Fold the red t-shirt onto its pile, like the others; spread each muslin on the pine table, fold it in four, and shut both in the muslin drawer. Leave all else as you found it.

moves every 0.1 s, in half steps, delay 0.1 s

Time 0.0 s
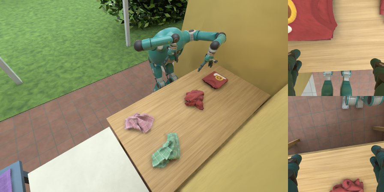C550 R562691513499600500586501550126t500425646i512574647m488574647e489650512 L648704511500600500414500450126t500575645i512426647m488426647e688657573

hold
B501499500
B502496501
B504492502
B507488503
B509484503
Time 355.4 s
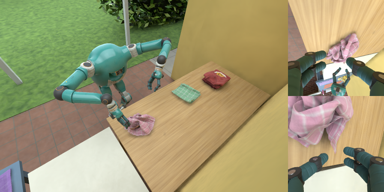C550 R469717362547582466563442448028t500477645i512522646m488522646e368668392 L519700435474577441564468430037t500528646i512474647m488474647e551658542

R513524490
R515530490
R515528490
R514528488e518506496 Le500502500
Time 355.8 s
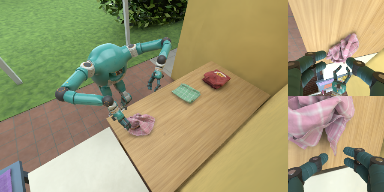C550 R471721361547582466563442448028t500477645i512522646m488522646e370670391 L519700435474577441564468430037t500528646i512474647m488474647e551658542

R514528488
R515528490
R513526490
R509516493
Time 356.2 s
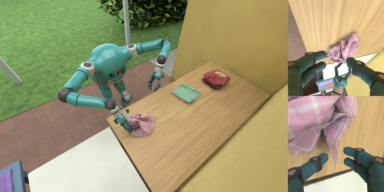C550 R475727358547582466563442448028t500477645i512522646m488522646e374672390 L519700435474577441564468430037t500528646i512474647m488474647e551658542

hold
R500500500
hold
Rt500504500i500496500m500496500
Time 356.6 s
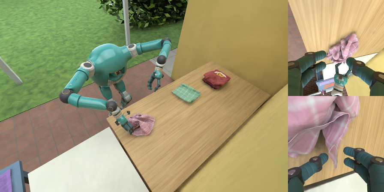C550 R476729357547582466563442448028t500477645i512522646m488522646e375673390 L519700435474577441564468430037t500528646i512474647m488474647e551658542

Rt500505500i500495500
Rt500505500i500495500m500496500
Rt500505500i500495500m500495500
Rt500505500i500495500
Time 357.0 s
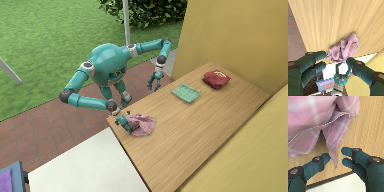C550 R476729357547582466563442448019t500482645i512517647m488518646e375673390 L519700435474577441564468430037t500528646i512474647m488474647e551658542

Rt500505500i500495500m500495500
Rt500505500i500495500m500495500
Rt500505500i500495500m500495500
Rt500505500i500495500m500495500
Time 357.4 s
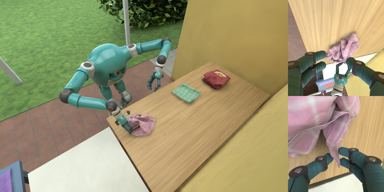C550 R476729357547582466563442448007t500488645i512512647m488513646e375673390 L519700435474577441564468430037t500528646i512474647m488474647e551658542

Rt500505500i500495500m500495500
Rt500505500i500495500m500495500
Rt500505500i500495500m500495500
Rt500506500i500494500m500494500
Rt500504499i500493499m500493499
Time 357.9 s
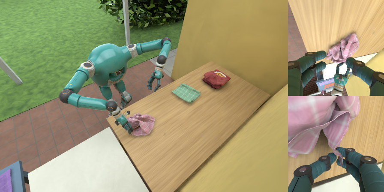C550 R476729357547582466563442448000t500493646i512507648m488508648e375673390 L519700435474577441564468430037t500528646i512474647m488474647e551658542

Ri500496498m500496498
Rt500512494i500490495m500490495
Rt500519491i500485493m500485493
Rt500524487i500481491m500481491
hold
hold
Ri500482491
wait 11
R501476504498500500500
R501452508494502501500
R501442508492502501500
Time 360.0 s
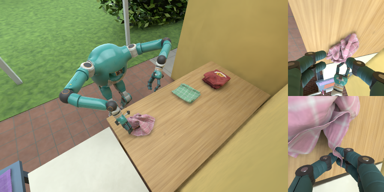C550 R476727358547581466563442448000t500494647i512505648m488507648e375673390 L519700435474577441564468430037t500528646i512474647m488474647e551658542

R501444508494502501500
R501444508494502501500
R503442510494502501500
R503442510494502499500
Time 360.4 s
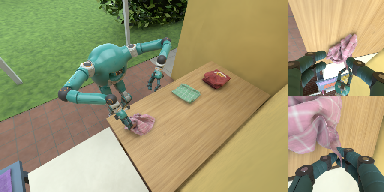C550 R476715359546580461562440450000t500494647i512505648m488507648e375668391 L519700435474577441564468430037t500528646i512474647m488474647e551658542

R503446510496504499500
R503444508495504497500
R503444508495504497500e503476506
R503444508495504497500e503476506
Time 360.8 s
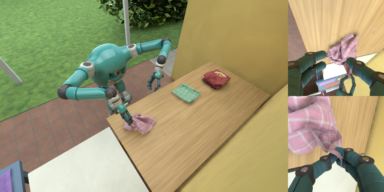C550 R477702361546578457560437451000t500494647i512505648m488507648e375664392 L519700435474577441564468430037t500528646i512474647m488474647e551658542

R503444510495506497500e507478505
R505444509495506497500e511480505
R505444509495504497500e511480505
R505444509495504497500e511476507
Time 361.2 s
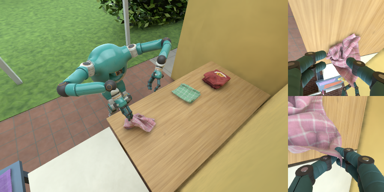C550 R477692363546575453557434451000t500494647i512505648m488507648e377659393 L519700435474577441564468430037t500528646i512474647m488474647e551659542

R505444507495504497500e511476507
R503446508496506499500e513484504
R505444509495506497500e515480506
R505444509495504497500
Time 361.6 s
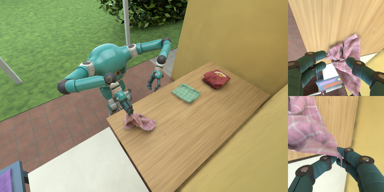C550 R478678364546572448554431452000t500494647i512505648m488507648e379655394 L519700435474577441564468430037t500528646i512474647m488474647e551658542

R505444507495504497500
R505444507495506497500
R505444509495506497500
R503444510494504497500
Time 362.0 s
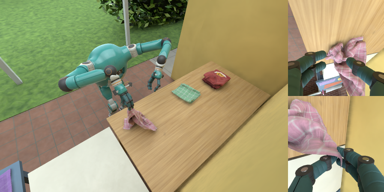C550 R480666366546569444550428452000t500494647i512505648m488507648e382650396 L519700435474577441564468430037t500528646i512474647m488474647e551659542

R503444510494504497500
R505444507495504497500
R503444508495506497500
R503444508496506499500
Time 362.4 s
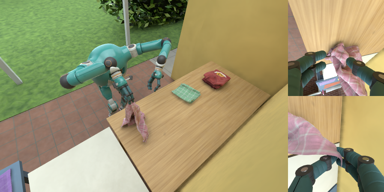C550 R480653368546566440547425453000t500494647i512505648m488507648e386646398 L519700435474577441564468430037t500528646i512474647m488474647e551658542

R503444508496504499500
R503444510494504497500
R503444508494504497500
R503444508495504497500
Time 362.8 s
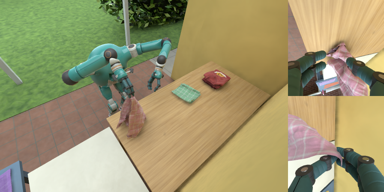C550 R481641370545563436543422454000t500494647i512505648m488507648e390640401 L519700435474577441564468430037t500528646i512474647m488474647e551659542

R503444508495504497500
R501446508494506497500
R501444508494506497500
R503444510494504497500
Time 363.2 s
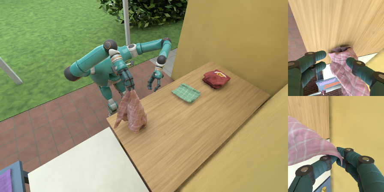C550 R482630371544560433541420456000t500494647i512505648m488507648e394635404 L519700435474577441564468430037t500528646i512474647m488474647e551659542

R503444508494504497500
R503444508494504497500
R501442508494504497500
R501444508494504499500
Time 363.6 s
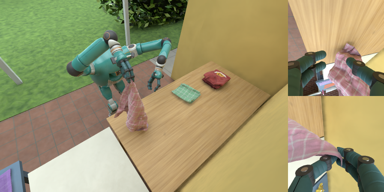C550 R482616373543555428537417458000t500494646i512505648m488507648e398630409 L519700435474577441564468430037t500528646i512474647m488474647e551659542

R501444508495506497500
R503444508495506497500
R503448508494504497500
R501468506
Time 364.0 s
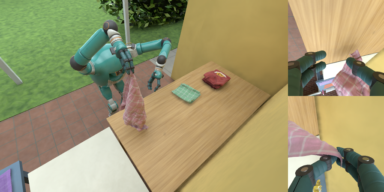C550 R483604374541552425534415460000t500494646i512505648m488507648e403624416 L519700435474577441564468430037t500528646i512474647m488474647e551659542

hold
hold
R500500498
hold
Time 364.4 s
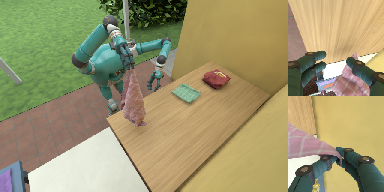C550 R483600375541550424533414461000t500494646i512505648m488508648e404622418 L519700435474577441564468430037t500528646i512474647m488474647e551659542

hold
hold
hold
hold
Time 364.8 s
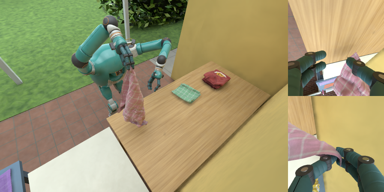C550 R483600375541550424533414461000t500494646i512505648m488508648e404622418 L519700435474577441564468430037t500528646i512474647m488474647e551659542

hold
hold
hold
hold
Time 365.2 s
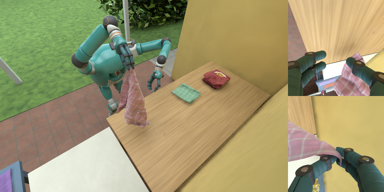C550 R483600375541550424533414461000t500494646i512505648m488508648e404622418 L519700435474577441564468430037t500528646i512474647m488474647e551659542

hold
hold
hold
hold
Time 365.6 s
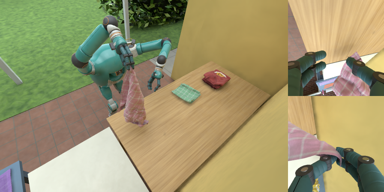C550 R483600375541550424533414461000t500494646i512505648m488508648e404622418 L519700435474577441564468430037t500528646i512474647m488474647e551659542

hold
hold
hold
hold
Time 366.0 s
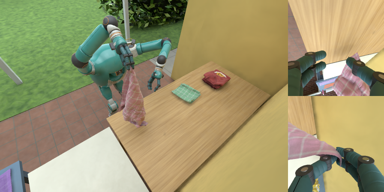C550 R483600375541550424533414461000t500494646i512505648m488508648e404622418 L519700435474577441564468430037t500528646i512474647m488474647e551659542

hold
hold
hold
hold
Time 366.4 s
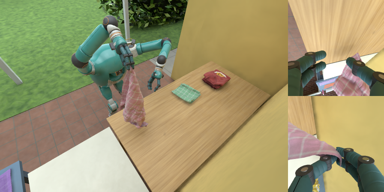C550 R483600375541550424533414461000t500494646i512505648m488508648e404622418 L519700435474577441564468430037t500528646i512474647m488474647e551659542

hold
hold
hold
hold
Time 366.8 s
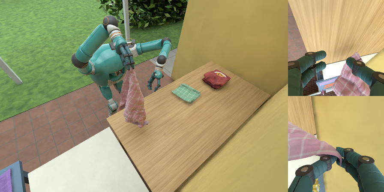C550 R483600375541550424533414461000t500494646i512505648m488508648e404622418 L519700435474577441564468430037t500528646i512474647m488474647e551659542

hold
hold
hold
hold
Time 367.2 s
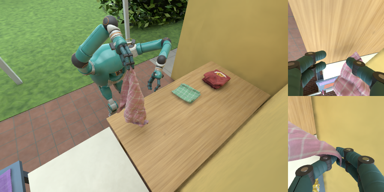C550 R483600375541550424533414461000t500494646i512505648m488508648e404622418 L519700435474577441564468430037t500528646i512474647m488474647e551659542

hold
hold
hold
hold
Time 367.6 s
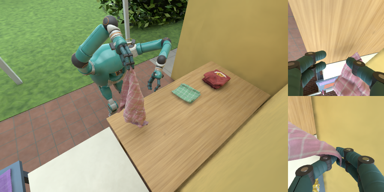C550 R483600375541550424533414461000t500494646i512505648m488508648e404622418 L519700435474577441564468430037t500528646i512474647m488474647e551659542

hold
hold
hold
hold
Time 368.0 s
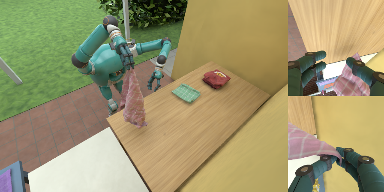C550 R483600375541550424533414461000t500494646i512505648m488508648e404622418 L519700435474577441564468430037t500528646i512474647m488474647e551659542

hold
hold
hold
hold
hold
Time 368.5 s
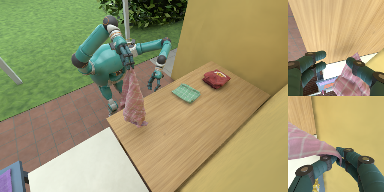C550 R483600375541550424533414461000t500494646i512505648m488508648e404622418 L519700435474577441564468430037t500528646i512474647m488474647e551659542

hold
hold
hold
hold
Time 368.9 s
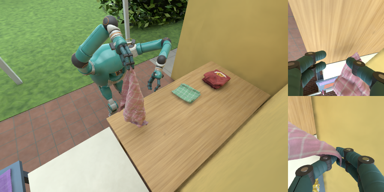C550 R483600375541550424533414461000t500494646i512505648m488508648e404622418 L519700435474577441564468430037t500528646i512474647m488474647e551659542

hold
hold
R500500500501508494500
R502500498505516489500
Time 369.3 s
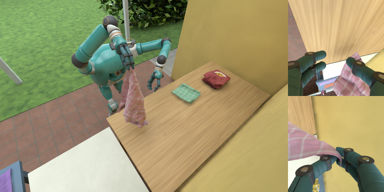C550 R483600375541550424533414461000t500494646i512505648m488508648e404622418 L519700435474577441564468430037t500528646i512474647m488474647e551659542

R502500498504518487500
R502500498504518485500
R500500498502518486500
R500500498502516486500
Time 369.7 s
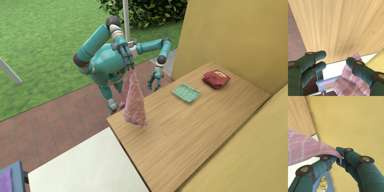C550 R483600374535548420517412455000t500494646i512505648m488508648e406622419 L519700435474577441564468430037t500528646i512474647m488474647e551659542

R500500500504516485500
R500500498504518485500
R502500498504518487500
R502500498504518487500
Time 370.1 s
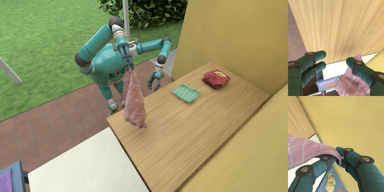C550 R483600374530547417502413451000t500494646i512505648m488508648e408622421 L519700435474577441564468430037t500528646i512474647m488474647e551659542

R500500498502518486500
R500500498502516486500t500522488
R500500498504516485500
R502500498504518485500
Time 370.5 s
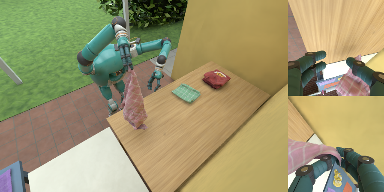C550 R483600373524546415486415450000t500494646i512505648m488508648e411621422 L519700435474577441564468430037t500528646i512474647m488474647e551659542

R502500498504518487500
R500500498502518488500
R500500498502518486500
R500500498504518485500
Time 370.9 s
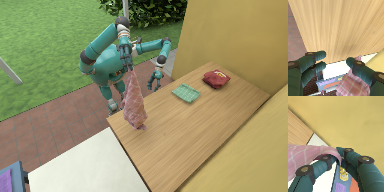C550 R483600373517546413471418451000t500494646i512505648m488507648e415621425 L519700435474577441564468430037t500528646i512474647m488474647e551659542

R502500498504518485500
R502500498504516485500
R500500498502516488500
R500500498502518488500
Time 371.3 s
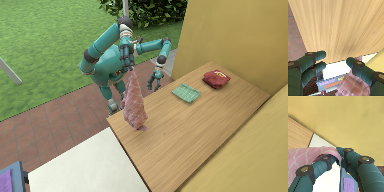C550 R483600372511548413456424453000t500494646i512505648m488507648e419621429 L519700435474577441564468430037t500528646i512474647m488474647e551659542

R502500498504518485500
R502500498504518485500
R500500498502518486500
R500498498502516488500
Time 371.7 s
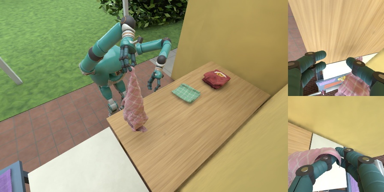C550 R483600372504549413442430458000t500494646i512505648m488507648e425621434 L519700435474577441564468430037t500528646i512474647m488474647e551659542

R500498498503510492500
hold
hold
hold
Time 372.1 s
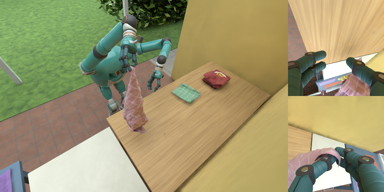C550 R482600371501550414436434460000t500494646i512505648m488507648e430621440 L519700435474577441564468430037t500528646i512474647m488474647e551659542

hold
hold
hold
hold
hold
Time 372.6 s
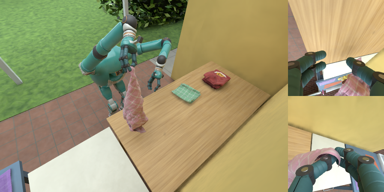C550 R482600371501550414436434460000t500494646i512505648m488507648e430621440 L519700435474577441564468430037t500528646i512474647m488474647e551659542

hold
hold
hold
hold
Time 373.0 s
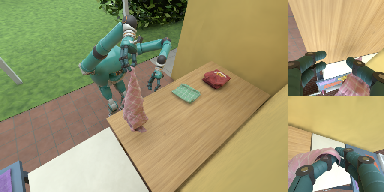C550 R482600371501550414436434460000t500494646i512505648m488507648e430621440 L519700435474577441564468430037t500528646i512474647m488474647e551659542

hold
hold
hold
hold
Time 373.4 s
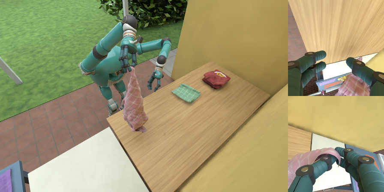C550 R482600371501550414436434460000t500494646i512505648m488507648e430621440 L519700435474577441564468430037t500528646i512474647m488474647e551659542

hold
hold
L481494497496504488500t500499500i500501500m500501500
L462486491490508475500t500494499i500504499m500504499
L452484491490510469500t500499500i500501500m500501500e489470477
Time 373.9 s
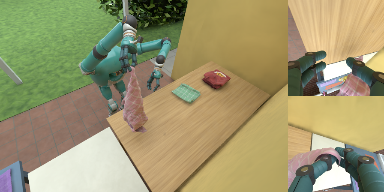C550 R483600371501550414436434460000t500494646i512505648m488507648e430621440 L518699435476577441562465430037t500528646i512474647m488474647e551658542

L454484490489508467500t500499500i500501500m500501500
L456484488490508469500t500501500
L456486488490510469500
L456486488490510469500
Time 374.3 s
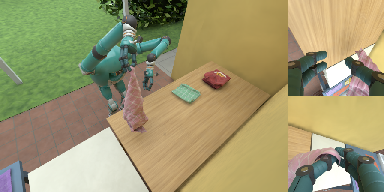C550 R482600371501550414436434460000t500494646i512505648m488507648e429621440 L507695432491576436544445429033t500526645i512476647m488475646e548652536

R500500500 L458486488490510469500
L460488487490510469500
L460488485490510469500e478474461
L460488485490510469500e474474457
